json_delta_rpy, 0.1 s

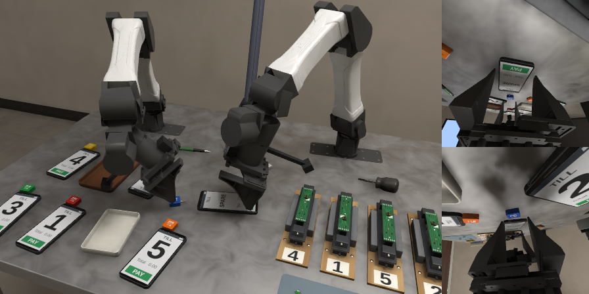R 406 -102 31, -27 60 -75, -91 -42 0, 46. L 365 80 30, 5 -34 -94, 99 15 0, 75. Camera 1019 185 549, -83 -22 -51, -26 97 0

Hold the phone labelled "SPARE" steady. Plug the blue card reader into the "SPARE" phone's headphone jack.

{"right": {"position": {"x": 0.2, "y": 0.3, "z": -0.8}}, "left": {"position": {"x": -0.1, "y": -0.2, "z": -1.1}}}
